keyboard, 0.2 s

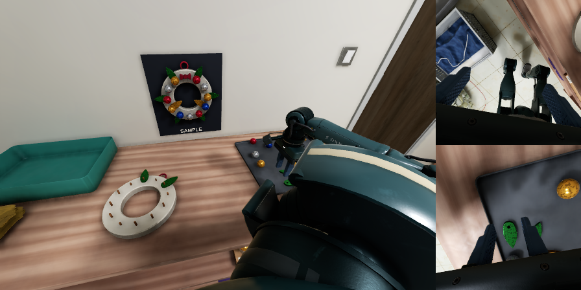R 245 416 436, -1 100 0, -24 0 97, 39. L -387 160 -33, 0 100 0, 64 0 77, 110. Base. Head -50 35. Camera 506, 0 57 82, 100 0 0

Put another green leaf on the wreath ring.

R> d25 f14 w2 e2
